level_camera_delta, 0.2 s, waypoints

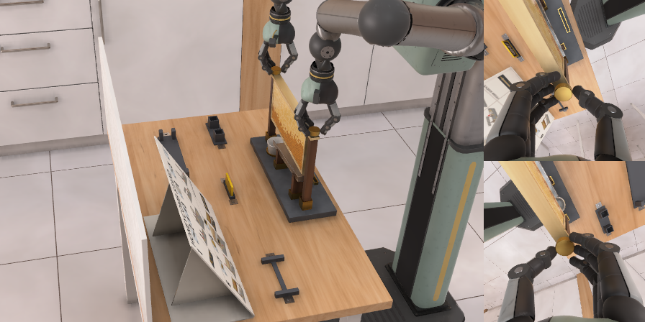R 135 980 1826, 1 100 0, -98 1 19, 25, tips 0 -21 145, 23 16 147, 0 22 147, -23 15 147. L 221 981 1506, 0 100 0, 96 0 -27, 29, tips 0 23 145, 23 -15 147, 0 -24 146, -23 -16 147. Base. Camera 1266, 2 59 81, 100 -3 0

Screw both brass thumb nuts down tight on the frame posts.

R502500498500524500482t500524490i500489496m500482494r500489495 L502500500500524500480t500487496i500504498m500507499r500506498 B500500500
